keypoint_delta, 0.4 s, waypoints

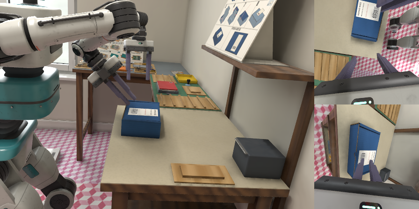R -75 313 960, 70 72 2, 72 -70 2, 20. L -62 274 1178, 6 98 -16, -93 0 -36, 80. Base. Camera 424, 3 32 95, 100 -9 0

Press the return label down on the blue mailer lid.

R528531500500500500500500500 L500500500 B500500500
